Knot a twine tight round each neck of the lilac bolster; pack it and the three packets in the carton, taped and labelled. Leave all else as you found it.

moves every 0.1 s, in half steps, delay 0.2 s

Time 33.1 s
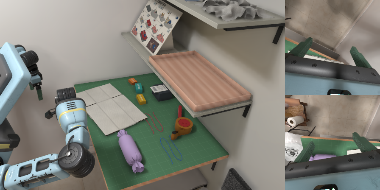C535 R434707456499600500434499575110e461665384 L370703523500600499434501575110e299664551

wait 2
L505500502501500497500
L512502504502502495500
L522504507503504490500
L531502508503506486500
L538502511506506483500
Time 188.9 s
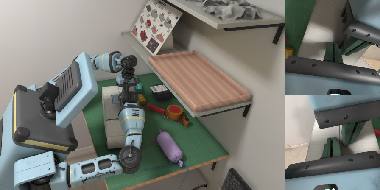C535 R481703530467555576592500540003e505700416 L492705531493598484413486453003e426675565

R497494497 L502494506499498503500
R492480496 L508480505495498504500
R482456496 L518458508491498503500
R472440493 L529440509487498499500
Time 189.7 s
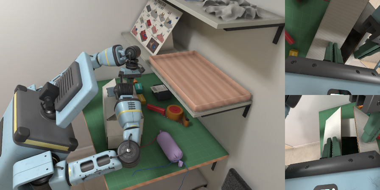C535 R474690527467556576592500539003e504692417 L499692534499596472413485454003e430672559

R531466422503506501500 L480462537456498461500
R539476415505504502500e514504416 L467468550457500465500e421546576
R544486411505500502500 L459480567462502473500e429546562
R546494412507496502500 L454492579468504482500e436544547
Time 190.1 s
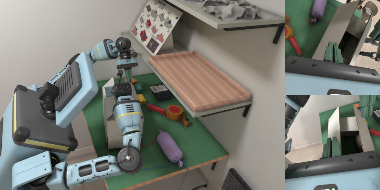C535 R477681512471555579594500535003e505687405 L498682541525580446411497454003e420677571

R547502414508494504500 L453500586471506485500
R547502414508494505500 L453500586472506487500
R546502417508494505500 L454502583474506488500
R542502425508494504500 L456502576477504489500
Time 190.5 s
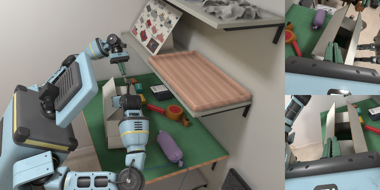C535 R487680493468550581593500536003e507693386 L487680558534560428410500457003e405686583

R532504443505496502500 L466500557483504494500
R521502465504498500500 L479500535488502496500
R509500484 L493500515
R502500495 L498502505
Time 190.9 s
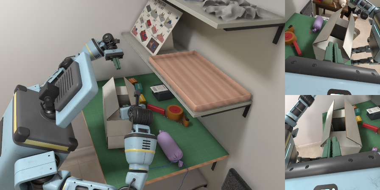C535 R495680479465544582592500539003e506702373 L479680573536546418408500460003e399692586

R500500500
hold
R501502502501500502540 L502502499500502500540
R501512502503502503540 L500512500497504499540
R501528502508504504540 L500526500490504497540
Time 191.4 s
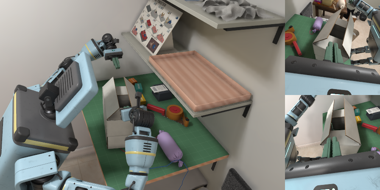C535 R496680477465544583592499539003e506703371 L478681574536544418408500460003e399693587

R503552501517510505540 L497550499483508495540
R503572501524514506540 L497572499476514494540
R503584501527516509540e471572438 L497584499471518491540
R501590504529516509527 L497590499471518490530e504558500
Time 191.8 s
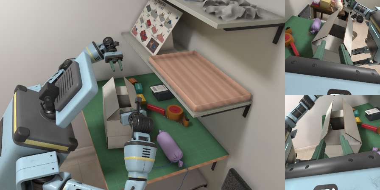C535 R496686478467537587593500536049e505709367 L478687574533538414407499464046e398698587

R501592508527516509500 L498590494473516491500
R499590515524514508500 L500588487476514492500
R496578529515508505500 L505576473483510495500
R493560539 L508560463
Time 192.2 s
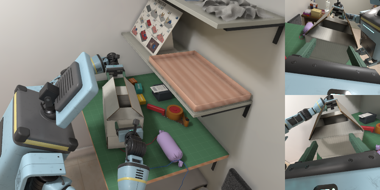C535 R496706479476516596597500524090e498725355 L477706573524516404403500476090e399711588

R492532537502500499500 L506534464
R493510528 L505512473
R496502518 L504500482
R498500511 L501500487
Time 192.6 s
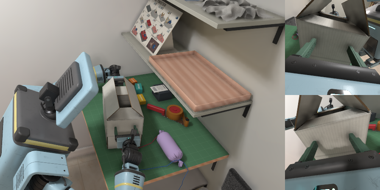C535 R495718486480509598598500520090e496735359 L479719566520508402402500480090e398719587

hold
hold
R503502509498498501500 L497500486500498500500
R512502508498490501500 L486500486500492500500
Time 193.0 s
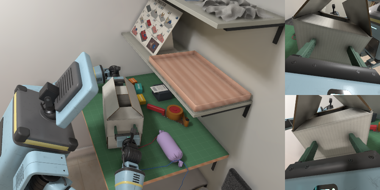C535 R495719487479509597598500521090e497735360 L479719565521509403402500479090e397720587

R520502514498482501500 L470500483500482500500
R525502516500476500500 L460500479501476502500
R523500515500478500500 L465500479501480502500
R515500512500486500500 L477500485500486500500
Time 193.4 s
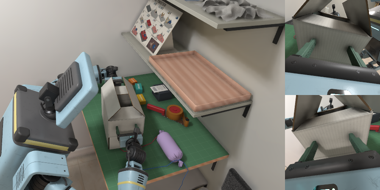C535 R497719488472509595596500529091e497738364 L475719564529508405404500471090e388720589

R508500504498494501500 L487500494
R504500494 L491498505
R509494479 L490494519503502501500
R514482469497500499500 L487484528505500502500
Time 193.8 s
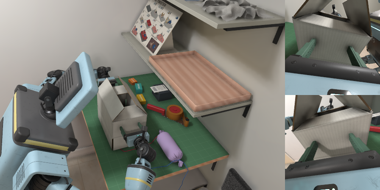C535 R501719489460509591591500540090e499741371 L470719562540508409408500460090e374718590

R514456469487500494500 L487456528513500506500e499472503
R511430477479500491500 L490430525520500508500e508460504
R509412478475500490500 L491412522525500510500
R511404477475500490500 L491408522528500511500
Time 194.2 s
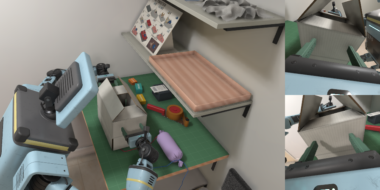C535 R504714484460514591592501540090e500736368 L467714567539514409408500460090e373715591

R511404479474500488500 L491406521528500511500
R508412482474500488500e516404520 L492412518523500511500
R505432485480500492500 L495434515518500508500
R505458490488500496500 L497458510512500504500
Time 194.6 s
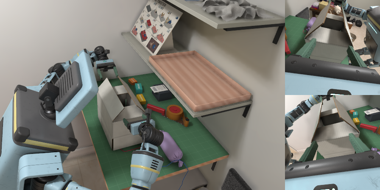C535 R506694479462534586592500540090e505716370 L465694572537534414408500461090e379706591

R503482497 L499480503505500502500
hold
hold
hold
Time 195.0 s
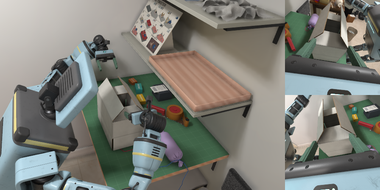C535 R507684477463544582592501540090e506705373 L464684574535544417408500461090e385699590

R500500500
hold
R499500498
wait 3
R494496513499504498519 L514506508503496501500
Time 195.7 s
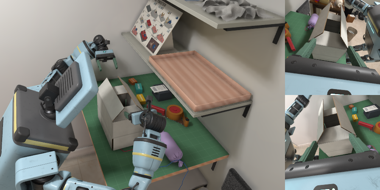C535 R507684477463544582592501540090e506705373 L464684574535544417408500461090e385699590

R488494530499508498500 L529514515505492502500
R478488555500512500500 L550524526508488505500
R470484575500516500500 L570532538511484507500
R464482588500520500500 L584538543514482508500
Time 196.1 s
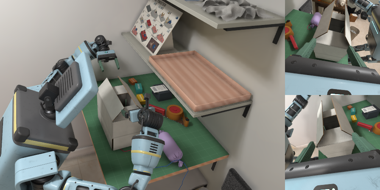C535 R505683481467544583593500537109e507704374 L469686577538547420410500457090e387699590

R462480593502522499500 L589542544515480507500e566478478
R462480593501522497500 L589546539515478507500e564478476
R462484593499524498500 L588548531513476506460
R464496592499532498500 L586558513508476505500
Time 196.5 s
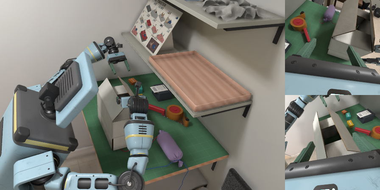C535 R497679501479544587597500523109e508696385 L487695586545556431416499445090e401696586

R464506592497538499500 L581566495505476502500
R464512586498540501500 L579572483503474501500
R467516578498538501500 L576572476502474499500
R478514557497528499500e473458559 L576572474499474498500
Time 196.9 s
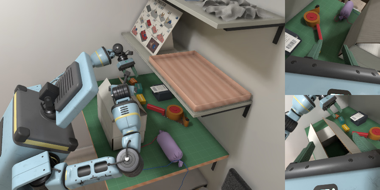C535 R488679521501546589600500499109e505684400 L505708587554562443427500431051e411697582

R487508535499518498500 L576572474499474498500
R495502515500510500500 L575574472500476500500
R500502504 L576574470500476500500
L573570473499476498500
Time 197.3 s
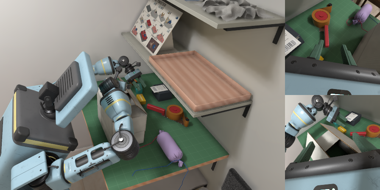C535 R483681532517547587598499481109e500675413 L521724582564562454442500419050e414704581

L566564478499478498500
L549546484500484500500
L530530489502490499500
L513512495502494499500
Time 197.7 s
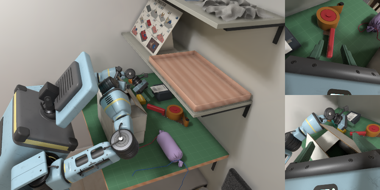C535 R484681532518547586598500480109e499675414 L536739577570562465456500410050e422711576

L504504499
hold
hold
L500512500
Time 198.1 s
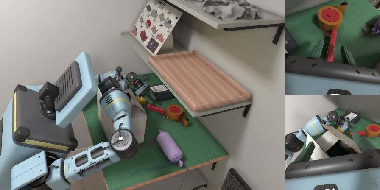C535 R484681532517547586598500480109e499675414 L539741576572562468459501409050e424712574

L503526501500498500500
L506544500
L510554498500498500500
L511552496
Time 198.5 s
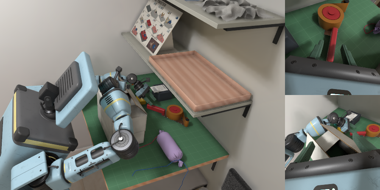C535 R484681532517547586598500480109e499675414 L539745576572562469460501409050e425713574

L511542496
L508528497
L504516499
L502508499
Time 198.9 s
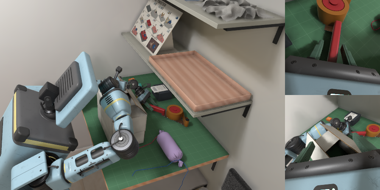C535 R484681532518547586598500480109e499675414 L542755575572562469460500408050e427719572

hold
hold
L500500500500500500460
L500500500500500500460
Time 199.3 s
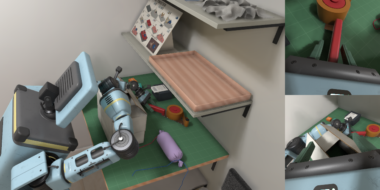C535 R484681532517547586598500480109e499675414 L542757575572562469460501408050e428720571

L500500500500500500460
L500500500500500500472
hold
hold
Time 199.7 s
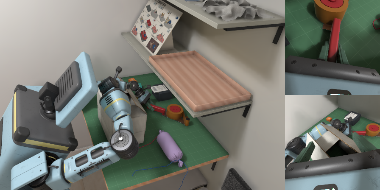C535 R484681532517547586598500480109e499675414 L542757574572562469460500408022e428720571

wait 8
L500484500
L496466501
L484438508508506493500
L468418518515514488500
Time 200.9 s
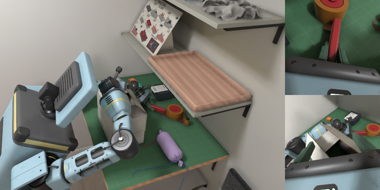C535 R484681532517547586598500480109e499675414 L542756575571563469460500408022e428719571

L451410529523520487500
L444410533527522486500e441462541
L442414534528524483500e444464538
L442418532530524484500
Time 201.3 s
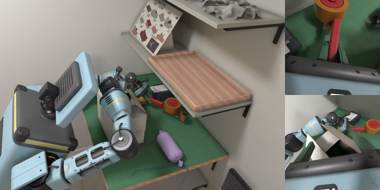C535 R484681532517547586598500480109e499675414 L535741578570564470452512413022e421712577

L448422528534524483500
L458432520538524482500
L468444512540524481500
L473452508541522483500
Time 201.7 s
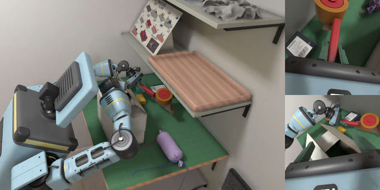C535 R484681532517547586598500480109e499675414 L523724585571565472439537430022e410704583

L478456504541522483500
L480460503540522481500
L481462501540522481500
L482462502540522481500
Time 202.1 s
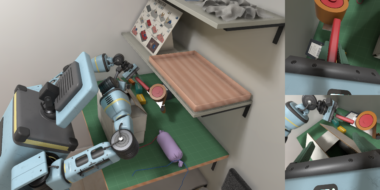C535 R484681532517547586598500480109e499675414 L516714587573566481433562459022e403700586

L483462500541522483500
L483462500541522483500
L482462498539526485500
L482464498538528488500
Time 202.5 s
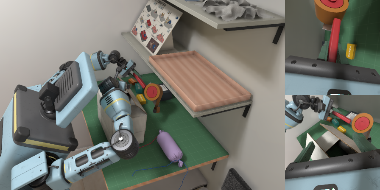C535 R484681532517547586598500480109e499675414 L512706588577562489437577494022e398699588

L486464497536528489500
L488462496535530491500e489486500
L489462493535532496500
L491464493533534498500
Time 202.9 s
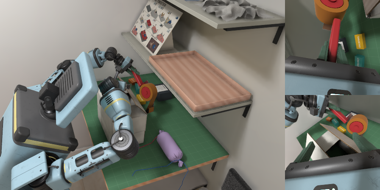C535 R484681532517547586598500480109e499675414 L509698588580560491446578532022e394697588

L493466492532534501500
L495468491528532500500
L495476493519522499500
L496484495510514498500
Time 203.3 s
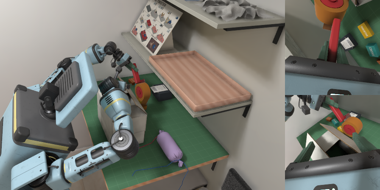C535 R484681532517547586598500480109e499675414 L507691586576563487458564565022e397693587

L497492499504506499500
hold
L500498500499500498500
hold
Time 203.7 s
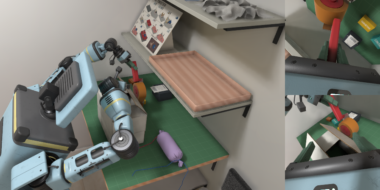C535 R484681532517547586598500480109e499675414 L506688585574566485466555576022e399691586

L499496498497500499500
hold
R500502500 L499494498
Re501498497 L500488500e504500499
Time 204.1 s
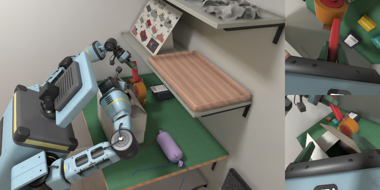C535 R484681532517547586598500480109e499675414 L506688585574566486466555577022e399691586

Re501492497 L498482501e506498498
Re501490497 L497478499e504494499
Re501490497 L499474498e504488499
Re503488497 L499468498497500497500e505482496
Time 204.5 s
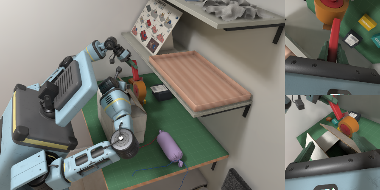C535 R484681532518547586598500480109e499674414 L506685585574566486466555577022e400690586

R500502500e502484495 L500464500e503478497
Re502482495 L500462500e505472496
Re502482495 L499460498e505470496
Re500480496 L499456498e503466497
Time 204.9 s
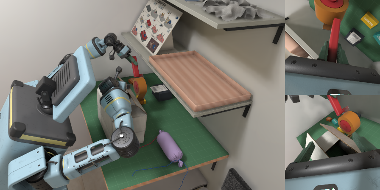C535 R484682532517547586598500480109e500671413 L506678585574565485467555576022e401686585

Re501482497 L498456501e504466494
Re500480496 L498452501497500497500e504462494
R502502499e500482496 L499452498e504462494
Re500484496 L499456498e504464494
